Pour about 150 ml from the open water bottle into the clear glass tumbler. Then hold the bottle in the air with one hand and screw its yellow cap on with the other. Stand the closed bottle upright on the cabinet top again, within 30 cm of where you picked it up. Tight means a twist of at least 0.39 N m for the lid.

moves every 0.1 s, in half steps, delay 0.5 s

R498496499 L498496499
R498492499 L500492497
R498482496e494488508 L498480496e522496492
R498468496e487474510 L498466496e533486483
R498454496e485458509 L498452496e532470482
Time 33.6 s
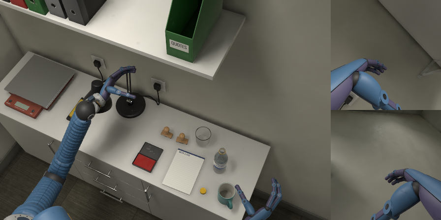C557 R567826377501494600590457497116t515473639i523611642m506611642r489611637e507951290 L451814490600492503504514401116t515527639i523389642m506389642r489389637e340922426

R498448496e490454510 L497448498e528464484
R498442499e496452515 L498444499e529460489
R500446500e496452512 L498448499e523460490
R500452500e491456505 L498452499e516460489
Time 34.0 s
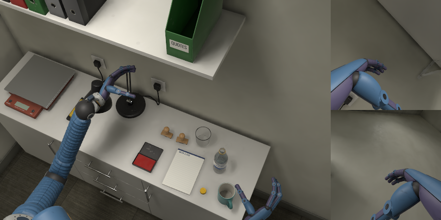C557 R567824377501494600590457497116t515473639i523611642m506611642r489611637e507950291 L451812490600492503504514401116t515527639i523389642m506389642r489389637e342922426

R497456498e486458502 L498456499e513462487
R497452498e489456504 L498452499e514460488
R498454499e490456503 L498454499e514460488
R498456499e490458500 L498458499e511462489
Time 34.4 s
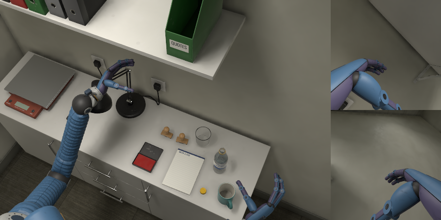C557 R567811377501494600590457497116t515473639i523611642m506611642r489611637e506937295 L451799490600492503504514401116t515527639i523389642m506389642r489389637e350912423

R498458499e490458500 L498458499e511464489
R498456499e490458503 L498456499e513462490
R498456499e490458503 L498456499e513462490
R498458499e489458501 L498460499e514464488
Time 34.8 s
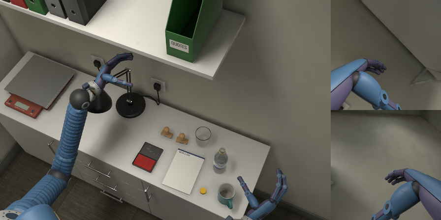C557 R567802377501494600590457497116t515473639i523611642m506611642r489611637e505928295 L451789490600492503504514401116t515527639i523389642m506389642r489389637e353903421

R498462499e487460497 L498462499e514466485
R498470499e482464494 L498470499e512470481
R498482499e485480496 L498482499e514484485
Re492494501 Le512498491
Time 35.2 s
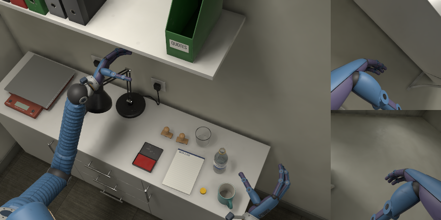C557 R567794377501494600590457497116t515473639i523611642m506611642r489611637e504921296 L451782490600492503504514401116t515527639i523389642m506389642r489389637e355897419

hold
R498494499
hold
hold
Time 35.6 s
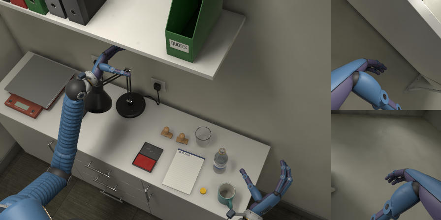C557 R567787377501494600590457497116t515473639i523611642m506611642r489611637e502912295 L451775490600492503504514401116t515527639i523389642m506389642r489389637e358889417

R495516506499494502500t500503501i500497500m500497500r500497500e506504459 L504510485502502507500t500497501i500504500m500503500r500503500
R493540515496488502500t500504502i500495500m500495500r500495500e503508431 L511528473506506515500t500494502i500507500m500507500r500507500
R493562522493482502500i500495500m500495500r500495500 L519542462508508522500t500491502i500510500m500510500r500510500
R490574530493478502500t500504502i500495500m500495500r500495500 L523552454510510526500t500490501i500510500m500511500r500511500
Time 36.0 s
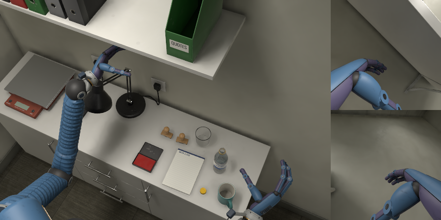C557 R567787377501494600590457497116t515473639i523611642m506611642r489611637e501911295 L451776491600492503504514401116t515527639i523389642m506389642r489389637e359889416

R490586535492474504500t500502501i500499500m500499500r500496500 L526562450512512530500t500491503i500510500m500511500r500511500
R491592538492474504500t500508503i500495501m500497500 L529568446513512533500t500492501i500510500m500511500r500511500
R491594541491472505500t500502500i500498500 L532570446511514534500t500492500i500511500m500511500r500510500
R492594539489472504500t500505501i500496500 L533572445511514534500i500505500m500505500r500505500
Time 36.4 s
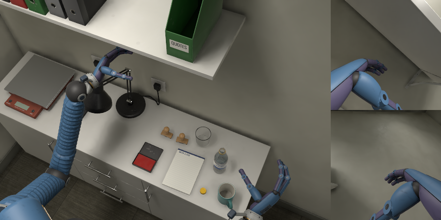C557 R566794379495496600591458503116t515476640i523607642m506607642r490608637e501912288 L453780487600499501501517401113t515522640i523395642m506394642r490393637e356889415

R494594541489472504500t500497499i500501500 L532572446513514533500t500495499i500505500m500505500r500505500
R494594541489472504500i500501500e557466430 L530572445513512533500t499496502i500501500m500501500
R494594544489470504500t500498499e562462447 L530574445511512534500t500496501i500504500m500502500
R496594545489470504500e560464468 L533574445511514534500t500504500i500501500m500501500
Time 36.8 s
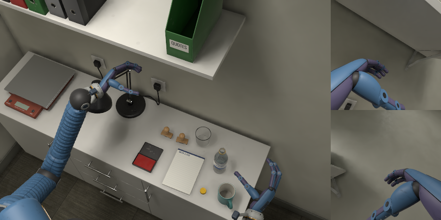C557 R563813387477502597589461522106t515482642i523602643m506604642r490603637e501913269 L459796476598521494488524404088t515511643i523408642m506408642r490408637e345890415

R497592546489470504500e549474492 L532574446511514534500t500501498i500501500
R496594548489470504500 L532576446513512533500
R498592549489470504500 L532576446513512533500
R499590550489468504500 L532578446513514533500
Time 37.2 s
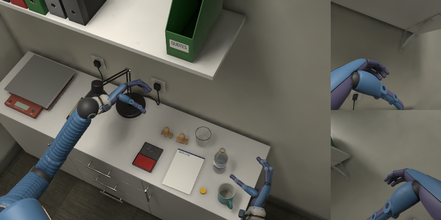C557 R561837397454508589583467546107t515481641i523602643m506603642r490603637e514905249 L467816463587548488472528408076t515504644i523414642m506414642r490414637e335888416

R502590552489468504500 L532578446511514534500t500498500
R504590554489468504500 L532578446511512534500t500498500
R506590555486466505500 L532578446513512533500t500497500
R509588557486466505500 L532580446511512531500t500496501i500503500m500502500
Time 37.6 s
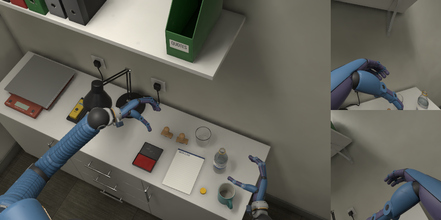C557 R560856405438512577573473563106t515481641i523602643m506602642r490603637e521902249 L472832453574566486458528414077t515507642i523415642m506415642r490414637e334886418

R514584557486466505500 L532580446511512531500t500490502i500507499m500504499
R514580557488466503500 L532582446513512533500t500499500i500499500m501500500
R515570552488468503500 L530582448513512533500t500502499i500497500m500498500e542494507
R516558548489472501500 L532578449511512531500t500505499
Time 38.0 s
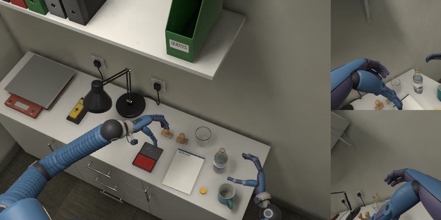C557 R560876416421514559557481580106t515481641i523602643m506602642r490603637e525902263 L479850441554583487444523420075t515504642i523415642m506415642r490414637e337885420

R518546542489476501500 L530572452509512527500
R516536535492478501500 L526568454509510525500
R512526530494482501500 L521558463508508522500
R510518523496486499500 L517550468508508519500
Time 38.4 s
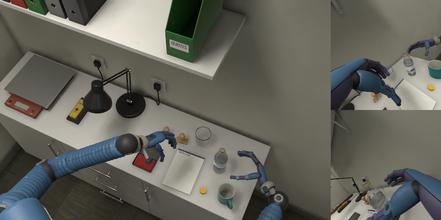C557 R563895427408515536535491593106t515481641i523602643m506602642r490603637e533897283 L485869430532594491433516428067t515498643i523417642m506417642r490414637e344885420

R506508512 L514542473505506516500
R500498503498498499500 L510532477505504514500
L505516486
L499502494502502501500
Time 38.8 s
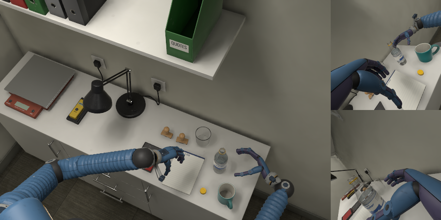C557 R567905434402513517517498598106t515481641i523602643m506602642r490603637e539888304 L490885421512599496425506434072t515502642i523415642m506415642r490414637e353885420

hold
hold
hold
R498496499
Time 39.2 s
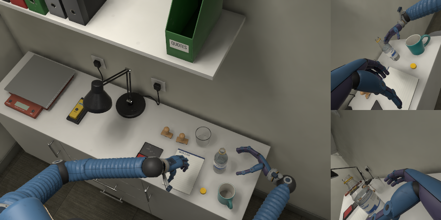C557 R568907436402514512512500599106t515481641i523602643m506602642r490603637e541884312 L493894416500600500422500437072t515502642i523415642m506415642r490414637e360886419

R497494498
R497492498 L497494498
hold
hold
hold
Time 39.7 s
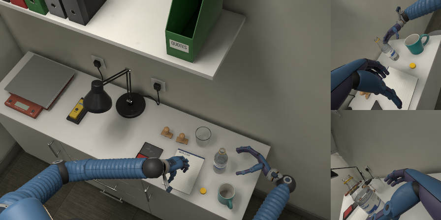C557 R568907436402514513513500599106t515481641i523602643m506602642r490603637e541884312 L493894416500600500422500438072t515502642i523415642m506415642r490414637e360886419

R477500500t500504500i500498500m500497500r500497500
R456504501t500506500i500496500m500495500r500495500
R441506505i500496500m500495500r500495500
R437504507t499504503i500496500m500495500r500495500
R435506505t500506500i500496500m500495500r500495500
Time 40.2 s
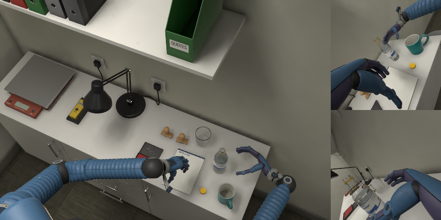C557 R568907436402514513513500599106t515481641i523602643m506602642r490603637e541884312 L493894416500600500422500438072t515502642i523415642m506415642r490414637e360886419

R439506503i500496500m500495500r500495500
R446502501t500505498i500496500m500495500r500495500
R450500499498500499500t500501499i500496500m500495500r500495500
R457498497i500496500m500495500r500495500
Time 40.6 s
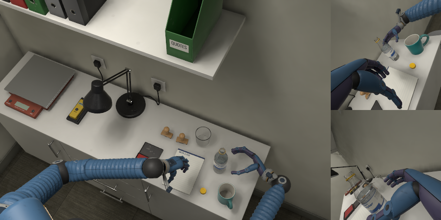C557 R561908437402514513513500599097t515487641i523599642m506598642r490599637e538888309 L493894416500600500422500438072t515502642i523415642m506415642r490414637e360886419

R462498496i500496500m500495500r500495500e490510487
R471498495t500504499i500495500m500495500r500495500e493508489
R478498496t500504501i500495500m500495500r500495500e493506492 Le501494506
R485498496t500499500i500495500m500495500r500495500
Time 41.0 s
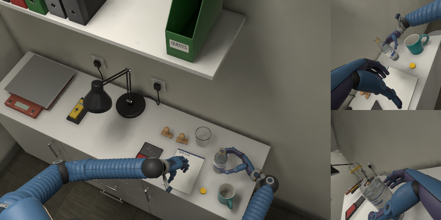C557 R548910438402514513513500599085t515493641i523594642m506592642r490593637e532893305 L493894416500600500422500438072t515502642i523415642m506415642r490414637e360886419

Ri500495500m500495500r500495500
Ri500495500m500495500r500495500
Ri500495500m500495500r500495500
Ri500495500m500495500r499500500
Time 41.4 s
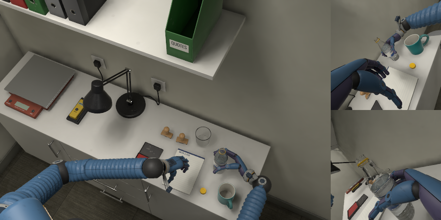C557 R540911437402515513513500599078t515493642i523588642m506585642r490585637e529897301 L493894416500600500422500438072t515502642i523415642m506415642r490414637e360885420

Ri500495500m500495500r500501500
Ri500495500m500495500
Ri500495500m500495500
Ri500495500m500495500
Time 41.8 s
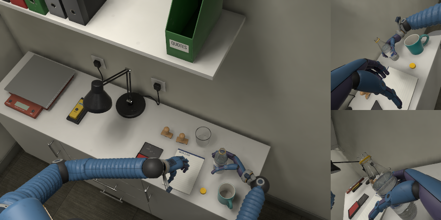C557 R539911437402514512513500599073t515492642i523581642m506579642r490580637e529897301 L493894416500600500422500438072t515502642i523415642m506415642r490414637e360885420

Ri500499500m500495500
Rm500495500
Rt500505501i500496499m500499499r500499500
Rt500517504i499489497m500497498r500498500
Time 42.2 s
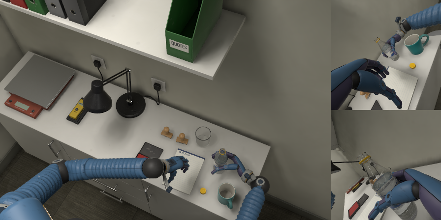C557 R539911437402514512513500599067t515492641i523575642m506572642r490580637e529897301 L493894416500600500422500438072t515502642i523415642m506415642r490414637e360885420

Rt500528505i499484496m500494497r500496499
Rt501530505i499484496m500491497r500496499
Rt501524503r500496499
Rt501519502i498485497m500491497r500495500
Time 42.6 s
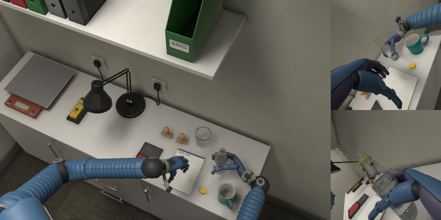C557 R539911437402514512513500599064t515491641i523573643m506567643r490580637e529897301 L493894416500600500422500438072t515502642i523415642m506415642r490414637e360885420

Rr500495500
hold
Ri499487497r500495499
hold
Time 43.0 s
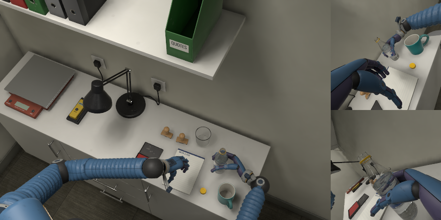C557 R539911437402514513513500599049t515504645i523569641m506567641r490578637e529897301 L493894416500600500422500438072t515502642i523415642m506415642r490414637e360885420

hold
hold
R496498499
Rt500514500i499488497
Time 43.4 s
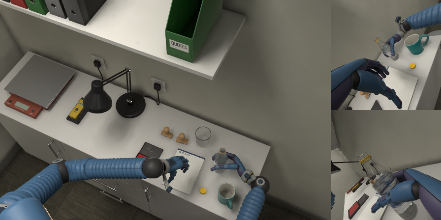C557 R539911437402514513513500599042t515508646i522567641m506565641r490575637e529897301 L493894416500600500422500438072t515502642i523415642m506415642r490414637e360885420

hold
hold
R499474502501500498500t499515502m500494498r500496500
R499450504501502496500
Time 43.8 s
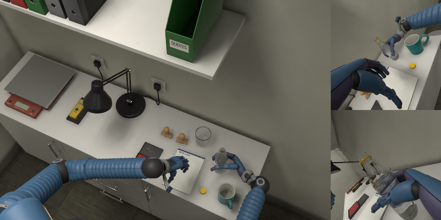C557 R539911437402514513513500599042t515508646i522567641m506565641r490574637e529897301 L493894416500600500422500438072t515502642i523415642m506415642r490414637e360885420

R503434510502506484500
R506434515504508472500
R512436524504510465500t502513500i499490498r500495499
R514442531504512462500
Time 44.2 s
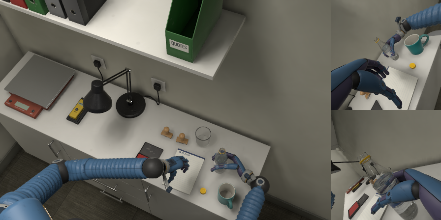C557 R539911437402515513513500599045t515506645i523567640m506564641r490574637e529897301 L493894416500600500422500438072t515502642i523415642m506415642r490414637e360885420

R518452539504514462500
R518462545504512462500t502514501
R520474549504512462500
R522484550504512462500
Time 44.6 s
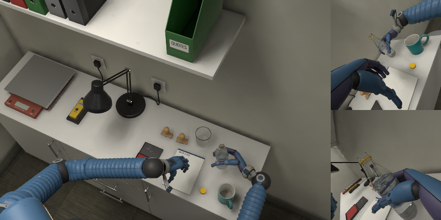C557 R540901439404524516516497599042t513508646i522566640m506564642r490574638e532895298 L493894416500600500422500438072t515502642i523415642m506415642r490414637e360885420

R520496549505512461500
R520506549505512461500 L501496498
R519518548504512462500 L519498495
R516526545504512462500t501514502i500490499m499495499 L543504490
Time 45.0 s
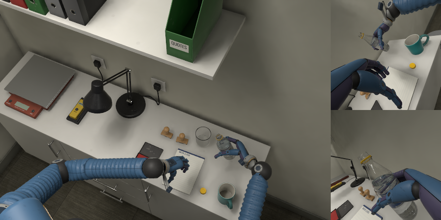C557 R545893448416548525523490597045t514505645i522567641m506564642r489573638e539890300 L493894416500600500422500438072t515502642i523415642m506415642r490414637e360885420

R514536541505514461500 L567514486
R513544535504514462500 L579522483500502500500
R508548529504512465500 L579532483
R504546524503510467500 L572538485e560500481
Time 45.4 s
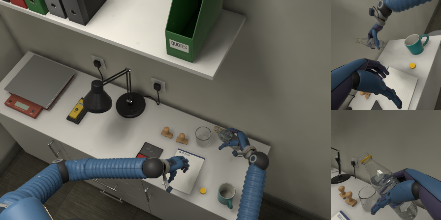C557 R551894459434568533527481594045t515505645i522567641m506564642r489573638e542885306 L493894416500600500422500438072t515502642i523415642m506415642r490414637e360885420

R499544517502508471500 L561538487
R499538512502508474500 L551534489
R498534506503506480500 L539532492
R496526505502506484500t500514501m500496498 L529526492
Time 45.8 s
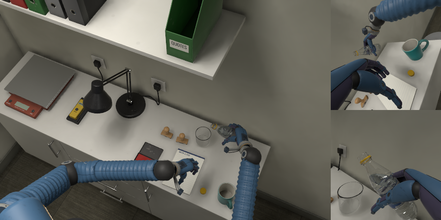C557 R557904470460582540529470591044t515506646i522567642m505564642r489573638e540886310 L508898413500600500421500438072t515502642i523415642m506415642r490414637e375886416

R498512503 L515514494
Rt501522501i499486496m501495497r500495499
R498492499500500497500
hold
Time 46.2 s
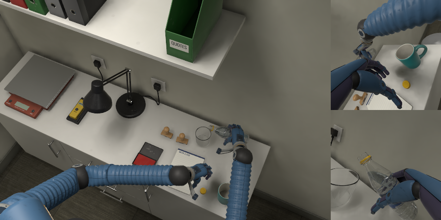C557 R558914473477587543528464589044t515506646i523567642m505564642r489573638e537888311 L520906411499600500421500438072t515502642i523415642m506415642r490414637e383886413

L497496500
hold
L498496499500502500500
hold
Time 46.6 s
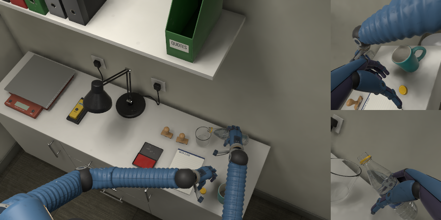C557 R559918474484588544528461588044t515506646i523567641m506564642r489573638e534890311 L525910410500600500421500438072t515502642i523415642m506415642r490414637e386886411

hold
hold
hold
hold
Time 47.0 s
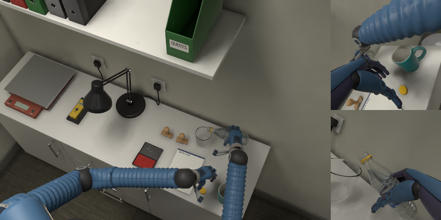C557 R558918474485588544527461588041t515508646i522566641m506564642r489573638e534890311 L524910410500600500421500438072t515502642i523415642m506415642r490414637e386886411

hold
R501492498499496489500 L497516500t500499500i500501500m500501500r500501500
R504490498499494479500 L497536500t500496501i500505500m500504500r500505500
R506484499498496476500 L497548498t500495501m500505500
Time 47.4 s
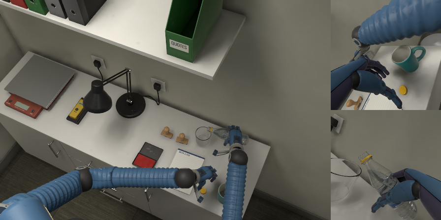C557 R558918474485588544527461588041t515509646i522566641m506564642r489573638e534890311 L525910410500600500421500439072t515502642i523415642m506415642r490414637e386886411

R503480500498498476500 L498546499t500495501i500505500m500505500r500505500e495510491
R501480498498500480500 L497542500t500496500i500505500m500505500r500505500e496508492
R500484497498500486500 L497538500t500496500i500505500m500505500r500505500e497508490
L497534498t500496500i500505500m500505500r500505500e499508489
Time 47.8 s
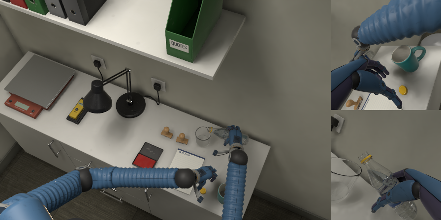C557 R559918474486589544526460588041t515509646i522566641m506564642r489573638e535889311 L525911410500600500421500439072t515502642i523415642m506415642r490414637e386887411

R498490499499500494500 L497528498t500495500i500505500m500505500r500505500e499506492
L498522499t500495500i500505500m500505500r500505500
L498514499t500495500i500505500m500505500r500505500
R498492499500500497500 L498506499t499495500i500505500m500505500r500505500
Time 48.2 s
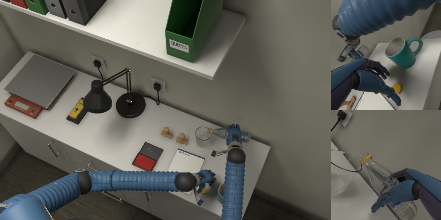C557 R561916474500591542517458589041t515509646i522566641m506564642r489573638e536889311 L525922410500600500421500439060t515497643i523421642m506421642r490421637e384889408

Lt499495500i500505500m500505500r500505500
R498492499500500497500 L497498500t500495500i500505500m500505500r500505500
R498492499 Lt500495500i500505500m500505500r500505500
R497492500500500497500 Lt500495500i500505500m500505500r500505500
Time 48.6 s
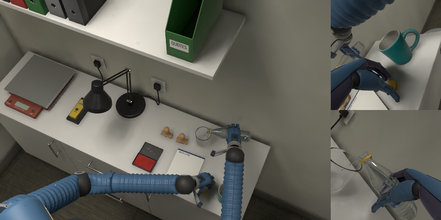C557 R561915474504591542516458590041t515509646i523566641m506564642r489573638e535889311 L524929410500600500421500439046t515489644i523428642m506427642r490427637e383891407

Lt500495500i500505500m500505500r500505500
R497492498500500497500 Lt500499500i500501500m501500500r500505500
Lt500492501i499503499m500501499
R498490499500500497500 Lt501484501i499507497m500503498
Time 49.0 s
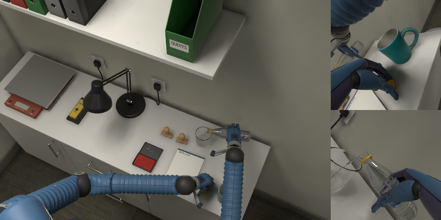C557 R562915474505591541515458590041t515509646i523566641m506564642r489573638e535889311 L524930410500600500421500439036t515485644i523434642m506434642r490433637e383891406

Lt501479501i499509497m500505498
R497490500501500496500 Li499509497m500505498
Lt502480500i499509497
Lm500506498
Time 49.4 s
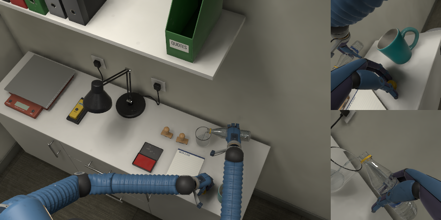C557 R562915474506591541514458590041t515509646i523566641m506564642r489573638e535889311 L524930410500600500421500439031t515484644i523437642m506437642r490441637e383891406

R498492499500500497500
Li498510497
R497492498
R497492498500500497500
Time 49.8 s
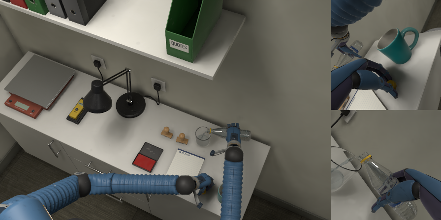C557 R562914474508591541514458590041t515509646i523566641m506564642r489573638e535889311 L524930410500600500421500439028t514481645i523438642m506437642r490442637e383891406

hold
R498492499500500497500
R498492499
R498492499500500497500
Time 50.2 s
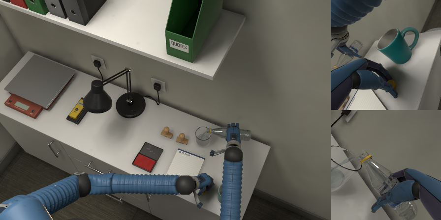C557 R562914474509591541513458590041t515509646i523566641m506564642r489573638e535889311 L524930410500600500421500439028t514481645i523438642m506437642r490442637e383891406

hold
hold
hold
hold
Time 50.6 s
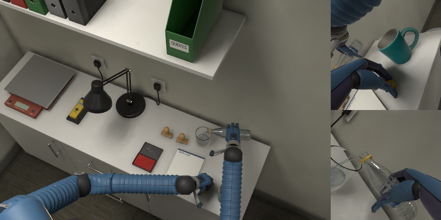C557 R562914474510591541513458590041t515509646i523566641m506564642r489573638e535889311 L524930410500600500421500439028t514481645i523438642m506437642r490442637e383891406

hold
R497492498500504500500
R496492495500508497500
hold
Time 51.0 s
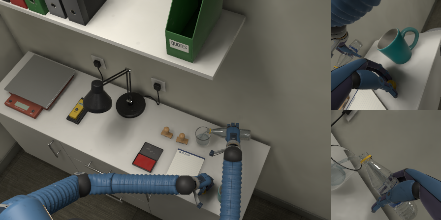C557 R562913474511591541512458590041t515509646i523566641m506564642r489573638e535889311 L524930410500600500421500439028t514481645i523438642m506437642r490442637e383891406

R497492498
R498492499500500497500
R498492499
hold
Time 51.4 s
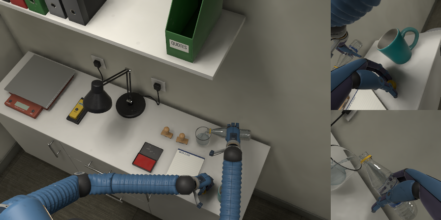C557 R562913474512591541514458590041t515509646i523566641m506564642r489573638e533890311 L524930410500600500421500439028t514481645i523438642m506437642r490442637e383891406

R496492499500500497500 Lt503482500m499506498
hold
R497492498500500497500
R498492499
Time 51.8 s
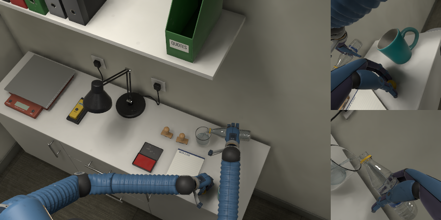C557 R562913473514591540515458590041t515509646i523566641m506564642r489573638e533891311 L524930410500600500421500439028t514481645i523438642m506437642r490442637e383891406

hold
R498492499500500497500
hold
hold
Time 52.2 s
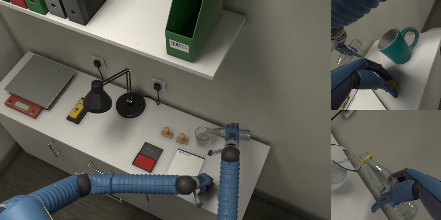C557 R562913474515590540514458590041t515509646i523566641m506564642r489573638e533891312 L524930410500600500421500439028t515481645i523438642m505437642r490442637e383891406

R497494500501500498500
hold
hold
R497494498
